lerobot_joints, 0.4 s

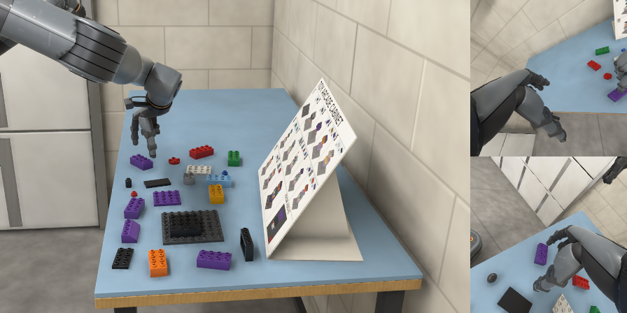R joints 47 52 -69 95 90 -42 -42, 532 -102 76, 0 0 -100, 16 99 0, 56, tips 16 -3 123, 28 95 125, 6 44 75, -13 40 67. L joints 17 23 -31 123 6 -94 41, 528 121 248, 0 0 -100, -100 0 0, 96, tips 17 13 122, 29 -106 123, 6 -107 125, -18 -107 121. Torso joints 795. Base. Camera -115 -1295 617, 57 72 -39, 79 -61 2
{"right_j1.pos": 46.6, "right_j2.pos": 52.4, "right_j3.pos": -69.3, "right_j4.pos": 95.4, "right_j5.pos": 90.3, "right_j6.pos": -41.8, "right_j7.pos": -41.7, "right_grip.pos": 59, "right_thumb_x.pos": 16.5, "right_thumb_y.pos": -3.3, "right_thumb_z.pos": 123.3, "right_index_x.pos": 28.0, "right_index_y.pos": 95.4, "right_index_z.pos": 124.8, "right_middle_x.pos": 5.6, "right_middle_y.pos": 43.6, "right_middle_z.pos": 74.6, "right_ring_x.pos": -13.1, "right_ring_y.pos": 40.3, "right_ring_z.pos": 66.6, "left_j1.pos": 16.5, "left_j2.pos": 23.0, "left_j3.pos": -30.6, "left_j4.pos": 123.0, "left_j5.pos": 5.6, "left_j6.pos": -94.4, "left_j7.pos": 41.5, "left_grip.pos": 100, "left_thumb_x.pos": 16.9, "left_thumb_y.pos": 12.6, "left_thumb_z.pos": 122.0, "left_index_x.pos": 29.1, "left_index_y.pos": -106.0, "left_index_z.pos": 123.5, "left_middle_x.pos": 5.6, "left_middle_y.pos": -106.9, "left_middle_z.pos": 124.6, "left_ring_x.pos": -18.0, "left_ring_y.pos": -107.0, "left_ring_z.pos": 121.0, "t1.pos": 794.9, "forward.pos": 0.0, "left.pos": 0.0, "turn_left.pos": 0.0}

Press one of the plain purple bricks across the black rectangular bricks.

{"right_j1.pos": 49.2, "right_j2.pos": 43.6, "right_j3.pos": -69.5, "right_j4.pos": 87.1, "right_j5.pos": 91.8, "right_j6.pos": -44.8, "right_j7.pos": -46.8, "right_grip.pos": 59, "right_thumb_x.pos": 16.4, "right_thumb_y.pos": -3.3, "right_thumb_z.pos": 123.3, "right_index_x.pos": 27.9, "right_index_y.pos": 95.6, "right_index_z.pos": 124.8, "right_middle_x.pos": 5.6, "right_middle_y.pos": 44.0, "right_middle_z.pos": 73.8, "right_ring_x.pos": -13.2, "right_ring_y.pos": 40.3, "right_ring_z.pos": 66.7, "left_j1.pos": 16.5, "left_j2.pos": 23.0, "left_j3.pos": -30.6, "left_j4.pos": 123.0, "left_j5.pos": 5.6, "left_j6.pos": -94.4, "left_j7.pos": 41.5, "left_grip.pos": 100, "left_thumb_x.pos": 16.8, "left_thumb_y.pos": 12.6, "left_thumb_z.pos": 122.0, "left_index_x.pos": 29.1, "left_index_y.pos": -106.0, "left_index_z.pos": 123.5, "left_middle_x.pos": 5.6, "left_middle_y.pos": -106.9, "left_middle_z.pos": 124.6, "left_ring_x.pos": -18.0, "left_ring_y.pos": -107.0, "left_ring_z.pos": 121.0, "t1.pos": 794.9, "forward.pos": 0.0, "left.pos": 0.0, "turn_left.pos": 0.0}
